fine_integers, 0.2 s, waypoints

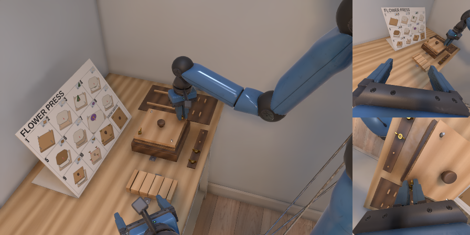R 530 -314 896, 1 0 -100, 77 64 0, 14. L 472 206 1073, 61 -61 -50, -71 -70 0, 94. Base. Camera 265 556 1757, 23 -68 -69, -95 -31 0
53016,-31396,89649,13302,28390,-8,1405,47185,20566,107281,22458,-9314,12912,9400,0,0,0

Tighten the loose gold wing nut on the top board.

53034,-31393,89618,16081,26917,-19,1373,47167,20553,107287,22459,-9316,12913,9400,-5,-13,-3
